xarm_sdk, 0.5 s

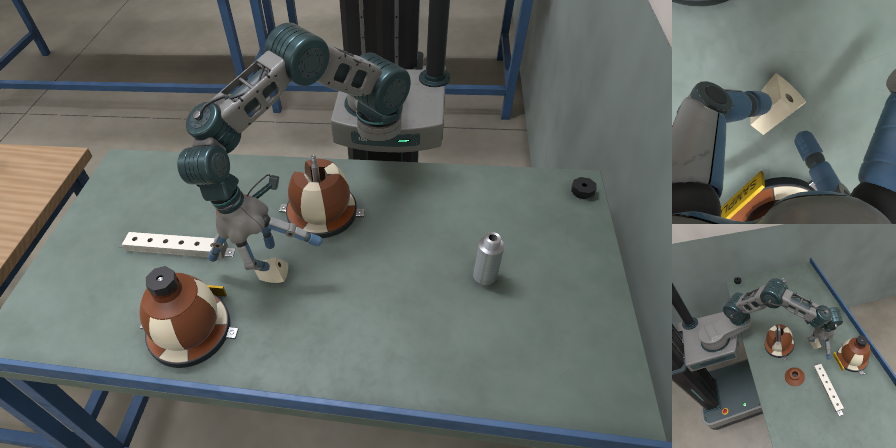R 601 -168 928, -1 26 -97, 100 6 0, 39, tips 0 -29 158, 124 0 138, 0 29 157, -124 0 138. Base. Camera 1253 166 1785, -65 -17 -74, -16 98 -9
arm.set_servo_cartesian([600.8, -168.3, 927.7, 179.9, -15.0, 93.3])
arm.set_gripper_position(208)
arm.move_thumb(0.0, -29.0, 157.6)
arm.move_index(123.5, 0.0, 138.4)
arm.move_middle(0.0, 29.2, 157.3)
arm.move_ring(-124.1, 0.0, 137.9)
base.move(0.0, 0.0, 0.0)

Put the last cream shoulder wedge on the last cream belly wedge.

arm.set_servo_cartesian([600.1, -167.5, 913.6, 179.9, -15.0, 92.9])
arm.set_gripper_position(206)
arm.move_thumb(0.0, -28.8, 157.1)
arm.move_index(123.9, 0.0, 138.1)
arm.move_middle(0.0, 29.3, 156.8)
arm.move_ring(-123.7, 0.0, 138.3)
